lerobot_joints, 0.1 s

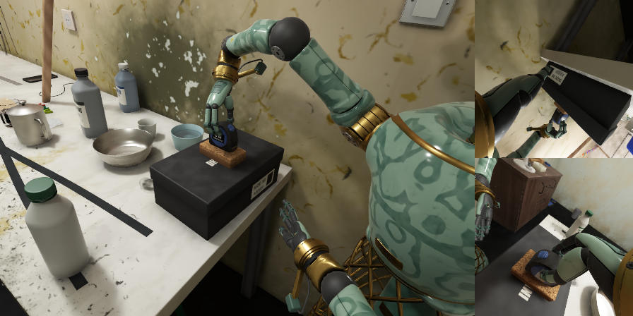R joints 134 16 -73 84 -114 98 65, 308 -379 941, -18 18 -97, 84 54 -5, 29, tips 13 17 104, 17 59 104, 4 59 104. L joints 75 10 58 110 -66 30 -149, 278 -173 830, 62 -78 7, 75 62 23, 24, tips 47 -87 62, 22 -119 83, 4 -128 85. Torso joints 582. Camera 496 181 1235, -32 -78 -54, -94 34 7
{"right_j1.pos": 134.1, "right_j2.pos": 15.9, "right_j3.pos": -72.6, "right_j4.pos": 84.1, "right_j5.pos": -114.1, "right_j6.pos": 98.3, "right_j7.pos": 65.2, "right_grip.pos": 36, "right_thumb_x.pos": 12.8, "right_thumb_y.pos": 17.1, "right_thumb_z.pos": 104.1, "right_index_x.pos": 17.3, "right_index_y.pos": 58.8, "right_index_z.pos": 104.4, "right_middle_x.pos": 3.9, "right_middle_y.pos": 59.4, "right_middle_z.pos": 103.9, "left_j1.pos": 75.0, "left_j2.pos": 9.8, "left_j3.pos": 58.5, "left_j4.pos": 110.5, "left_j5.pos": -65.8, "left_j6.pos": 30.2, "left_j7.pos": -149.5, "left_grip.pos": 29, "left_thumb_x.pos": 47.0, "left_thumb_y.pos": -87.4, "left_thumb_z.pos": 62.1, "left_index_x.pos": 22.3, "left_index_y.pos": -119.2, "left_index_z.pos": 83.3, "left_middle_x.pos": 3.7, "left_middle_y.pos": -128.5, "left_middle_z.pos": 85.3, "t1.pos": 582.2}

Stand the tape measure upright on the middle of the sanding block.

{"right_j1.pos": 133.9, "right_j2.pos": 15.9, "right_j3.pos": -72.5, "right_j4.pos": 84.6, "right_j5.pos": -114.1, "right_j6.pos": 98.0, "right_j7.pos": 64.7, "right_grip.pos": 43, "right_thumb_x.pos": 12.7, "right_thumb_y.pos": 14.7, "right_thumb_z.pos": 104.1, "right_index_x.pos": 17.3, "right_index_y.pos": 63.3, "right_index_z.pos": 104.4, "right_middle_x.pos": 3.9, "right_middle_y.pos": 63.9, "right_middle_z.pos": 103.9, "left_j1.pos": 75.1, "left_j2.pos": 9.8, "left_j3.pos": 58.5, "left_j4.pos": 110.7, "left_j5.pos": -65.5, "left_j6.pos": 30.3, "left_j7.pos": -149.7, "left_grip.pos": 30, "left_thumb_x.pos": 47.1, "left_thumb_y.pos": -87.6, "left_thumb_z.pos": 62.2, "left_index_x.pos": 22.5, "left_index_y.pos": -121.1, "left_index_z.pos": 80.2, "left_middle_x.pos": 3.7, "left_middle_y.pos": -128.7, "left_middle_z.pos": 85.0, "t1.pos": 582.0}
